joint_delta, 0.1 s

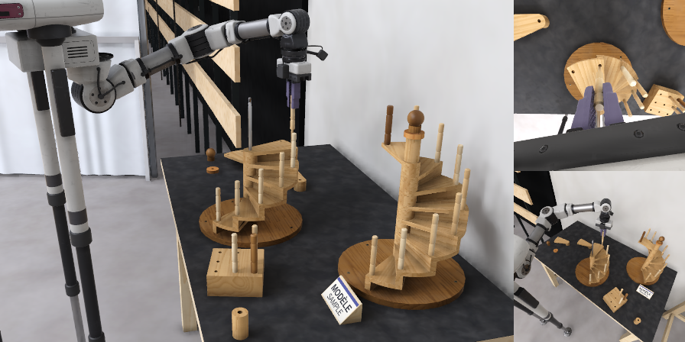R joints -3 109 83 75 73 101 -71, 703 -350 362, 0 0 -100, -6 -100 0, 12. Torso joints 682. Base. Camera -178 -1591 746, 49 80 -36, 85 -52 0

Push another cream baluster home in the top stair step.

R501497502502502497497488 B500500500
